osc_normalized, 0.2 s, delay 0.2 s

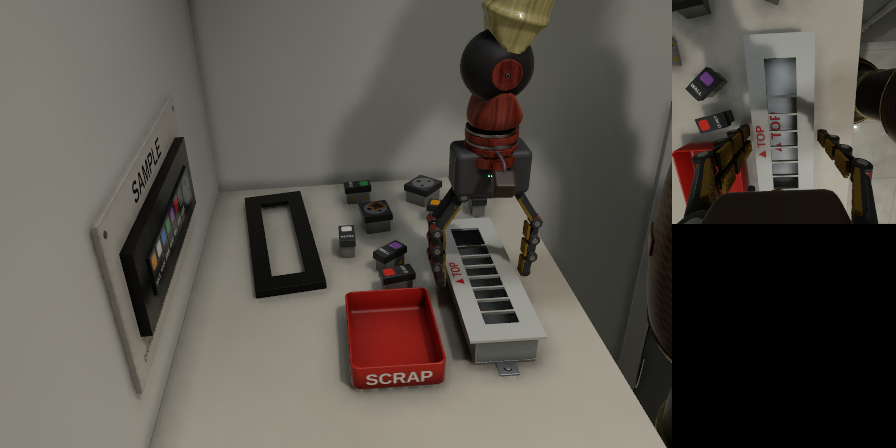R 418 205 47, 0 1 -100, -91 -40 -1, 103. Camera 301 942 544, 35 -79 -50, -92 -38 -5

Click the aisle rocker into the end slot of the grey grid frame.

[0.004, -0.008, 0.121, 0.003, -0.012, 0.000, 0.05]
